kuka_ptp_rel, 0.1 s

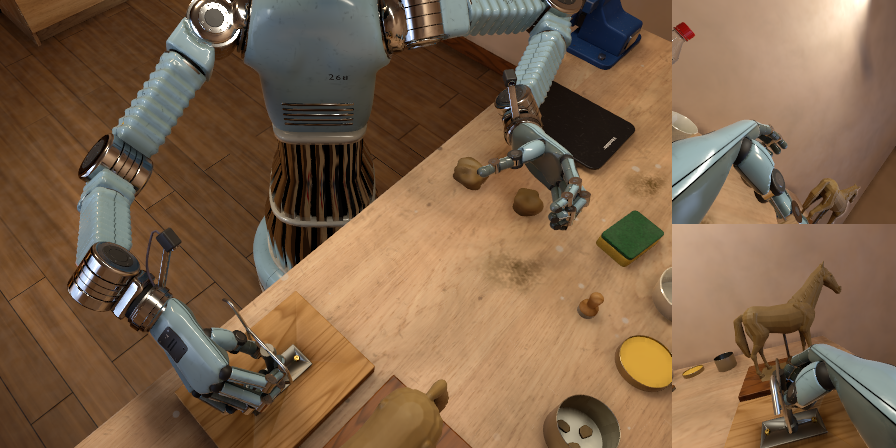R joints 67 43 -23 70 98 -62 16, 689 -49 100, -36 68 -64, 89 46 -1, 4, tips 16 79 126, 24 96 127, 7 103 127, -11 96 122, -28 99 106. L joints -40 69 32 142 127 27 23, 452 317 180, 61 -79 0, -77 -59 -26, 108, tips 16 -23 126, 25 -155 127, 7 -155 127, -11 -156 122, -28 -156 103. Torso joints 279. Camera 959 42 814, -57 0 -82, 0 100 0

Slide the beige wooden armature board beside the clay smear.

R: PTP_REL {A1 1.04, A2 -0.11, A3 0.39, A4 -3.37, A5 0.25, A6 -0.60, A7 -1.90}
R: GRIP(0.0)
L: PTP_REL {A1 -0.04, A2 -0.01, A3 0.04, A4 0.05, A5 0.01, A6 0.02, A7 -0.02}
